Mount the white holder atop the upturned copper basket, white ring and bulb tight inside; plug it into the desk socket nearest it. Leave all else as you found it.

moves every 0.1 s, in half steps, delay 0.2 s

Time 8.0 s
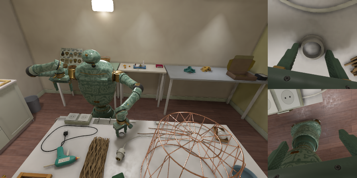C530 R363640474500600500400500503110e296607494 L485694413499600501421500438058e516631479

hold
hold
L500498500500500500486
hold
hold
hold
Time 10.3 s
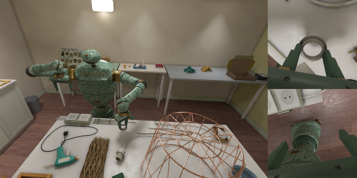C530 R363640474501600500400501503110e296607494 L490682426500600500425500434047e529625492

L532506596502490500500
L533504592502490500500
L533504592502488500500
L528500579502486500500
L526498569502486500500
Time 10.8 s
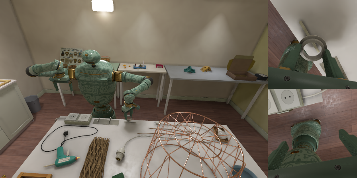C530 R363640474501600500400501503110e296607494 L499683452500600499431499428047e542628514

L527500565502486500500
L526502567502486500500
L529504575500484498500
L529508577500486498500
L519506549502492498500
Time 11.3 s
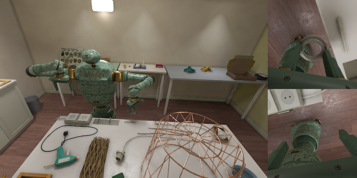C530 R363640474501600500400501503110e296607494 L507684471500600499441499419047e547634535

L507502517
hold
hold
L500498502
R502492502 L502492502
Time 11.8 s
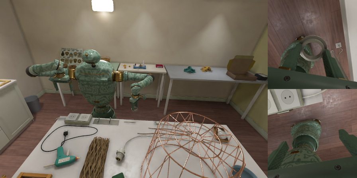C530 R363640474500600500400500503110e296607494 L510685479501600500446500416047e547635541

R500482502e500476510 L502482502498500500500e501478506
R499472504e500460516 L500470502e501458506
R499462506498500500500e501452518 L499460504e502446502
R499454504e501448518 L500454502e500442502
R500446500e505440519 L500446500e500442502
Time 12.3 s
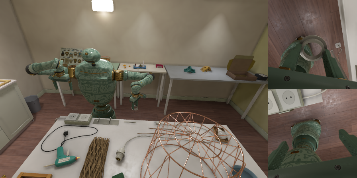C530 R363635475500600499400500503110e296599497 L510680479501600499446500416047e548628542

R500438500e507438519 L500440500e500446502
R500446502e506444517 L502446500e500450502
R500456502e504452515 L500456500e500454502
R500462500e502456510 L500460500e500460502
R500460500e502456510 L500460500e500460502
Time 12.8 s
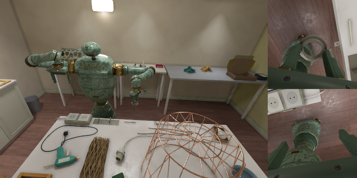C530 R363621475500600499400500503110e298584502 L511665479500600499446499416047e547613542

R500456500e504452513 L500454500e500458502
R500456500e504452511 L500456502e500458502
R500458500e502454510 L500460502e500460502
R500460500e502454510 L500460500e500460500
R500458500e502454510 L500456500e500460500
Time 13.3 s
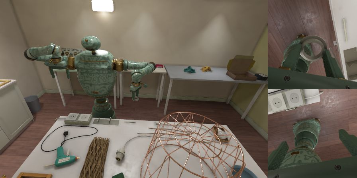C530 R363610475500600499400500503110e298571505 L510654480500600499446500416047e547602543

R500458502e503456509 L500458500e500462500
R500458502e503456509 L500460500e498464500
R500462500e503458507 L500462500e500464500
R500464498e503458507 L500462500e500466500
R500464500e503460507 L500464500e498468500
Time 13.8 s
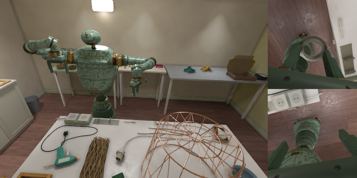C530 R363597475500600499400500503110e299559507 L510642479500600499446500416047e547592543

R500466500e501464506 L500468500e498470500
R500472500e501466504 L500472500e498470500
R500482500502500500500e500472502 L500480500e498474500
Re500486500
hold
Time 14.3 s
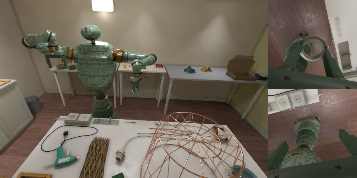C530 R363590475500600500400500503110e300549508 L510634479500600499446500416047e547584542

hold
hold
hold
hold
R500498500 B501503500
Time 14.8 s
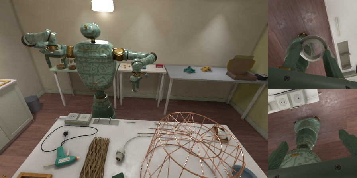C530 R363590475500600500400500503110e300549508 L510634479500600499446499416047e547583543

B503509499
B506515499
R506498499500500500500 B509521498
B511527498
B513533497
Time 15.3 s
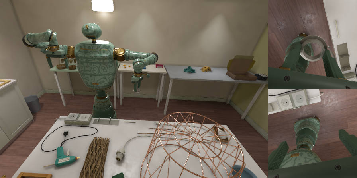C530 R369590472500600500400500503110e306549506 L516634476500600499445499416047e553583539

B515538497
B518543497
B519548497
R502500498 B521551496
B523556495
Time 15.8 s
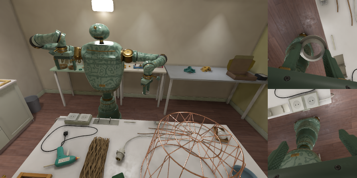C530 R392590462500600500400500505110e326549498 L539634464500600499444500417047e574583528

B524559495
L500500500 B525562495
B525563495
B527566495
B527566495
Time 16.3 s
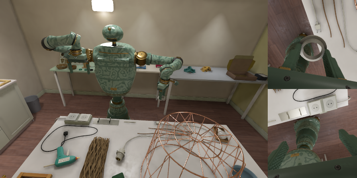C530 R419590449500600500400500506110e357549485 L567634449500600499443500418047e605583511

B527567495
B527567494
B527567494
B526565495
B525563496
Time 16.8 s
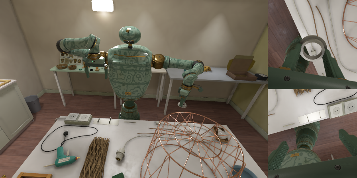C530 R453590433500600500400500509110e392549470 L600634429500600499441499419047e640583490

B525560495
B524558495
B522555496
B520550496
B518546496
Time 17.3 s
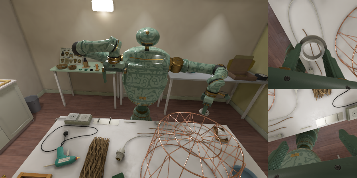C530 R483590417500600500401500510110e422549455 L630634411500600499440500420047e671583472

B517541497
B515536498
B512531498
B509524498
B507518498
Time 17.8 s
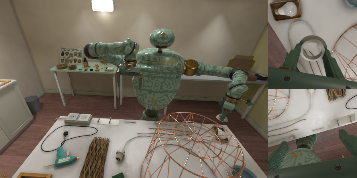C530 R503590406500600500401500511110e442549446 L650634399500600499439500421047e691583459

B505512499
B503507499
hold
hold
hold
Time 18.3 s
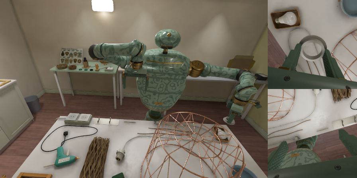C530 R508590404500600500401500512110e448549443 L655634395500600499439499421047e696583456

hold
hold
L504506499
L520536489
L538570479
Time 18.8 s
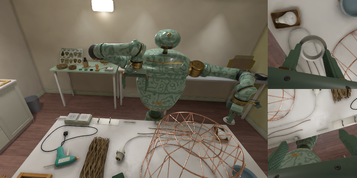C530 R508590404500600500401500512110e447549443 L655635396500600499439500421047e696583456

L546584475
L549588473
L546588475
L542584478
L544584478
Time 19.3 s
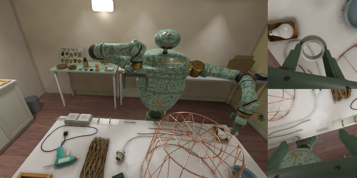C530 R508590404500600500401500512110e447549443 L666656389500600500439500421047e696587454

L544580478498502500500
L548580479
L547580481
L543576484
L534570489
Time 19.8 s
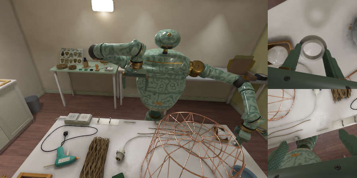C530 R508590404500600500401500512110e447549443 L678679383500600500438500421047e693596449

L521560493
L510548498
L504526499
L502508500
hold
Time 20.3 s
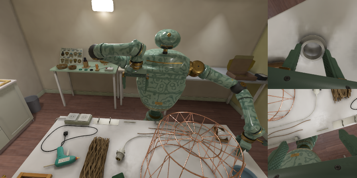C530 R508590404500600500401500512110e447549443 L684694381500600499438499421047e690603445

hold
L500502500
L500506500
L498508500
L500508502
L500508502
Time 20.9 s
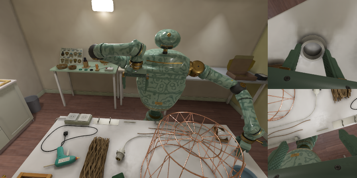C530 R508590404500600500401500512110e447549443 L684695381500600499438499421047e689604445

L500510500
L500500500
hold
hold
hold
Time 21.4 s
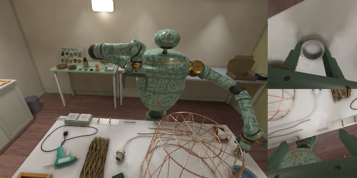C530 R507590404500600500401500512110e447549443 L684696381500600499438499421047e689604445

hold
hold
L500500500500500500511
hold
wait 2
R500500500500506500460 L500496502
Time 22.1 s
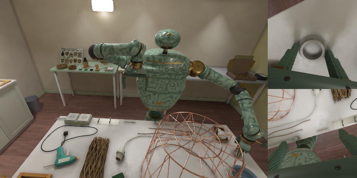C530 R508590404500600500401500512110e447549443 L684696381500600499438499421058e689604445

R499510496500542500460 L500484502
R499520492500584500460 L500472500
R500524488500604500478 L500466500
R500524488500610500500 L498464500
R500526488500610500500 L498460500498502500500
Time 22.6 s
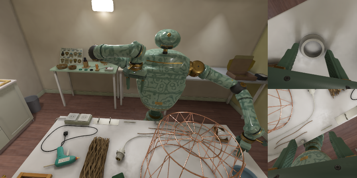C530 R508593403500600500414500552055e447552441 L684692381500600499438499421058e690602446

R500526488500610500500 L494454497496506501500
R500524488500610500500 L483448491493512503500
R498524488500610500500 L470444485491514503500
R498526488500610500500 L461446480490516502500
R498526488500612500500e500536486 L457448475489516504500
